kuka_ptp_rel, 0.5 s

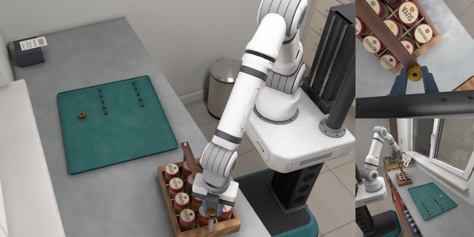R joints -40 28 108 0 44 166, 443 327 158, 0 0 -100, -81 58 0, 27. Torso joints 537. Base. Camera 714 812 1071, -23 -66 -71, -95 32 0

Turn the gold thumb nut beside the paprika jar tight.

PTP_REL {A1 0.07, A2 -0.13, A3 0.21, A4 0.03, A5 -0.08, A6 -0.26}
GRIP(38.0)
